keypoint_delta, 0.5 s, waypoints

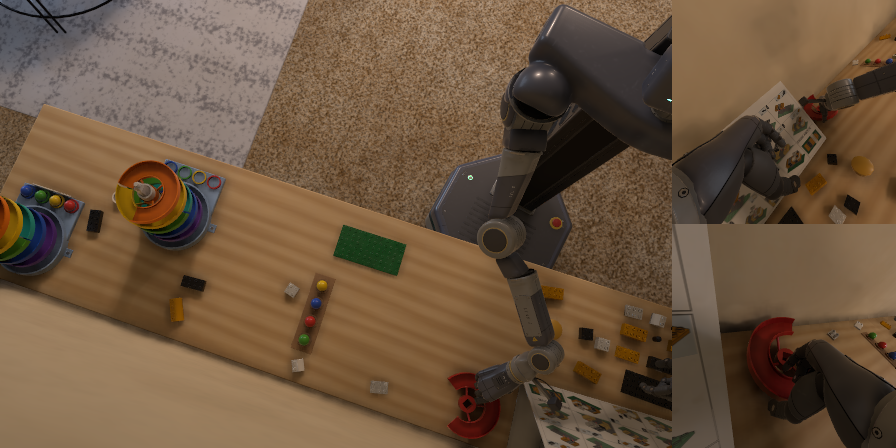R 405 1496 -135, 6 98 -20, -91 -3 -41, 31, tips 15 15 125, 15 79 126, 6 44 74, -10 40 66, -21 40 59. L 709 1251 -74, -25 96 12, 69 9 72, 31, tips 15 -15 125, 14 -79 125, 6 -44 74, -10 -40 66, -21 -39 60. Base. Camera 2250, 0 98 21, 100 0 0

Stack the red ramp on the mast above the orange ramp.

R500507500496500498504500502t500505500i500496500m500500499r500500500l500500500 L500500500503500503496499497t500500500m500501499r500500500l500501499 B500500500
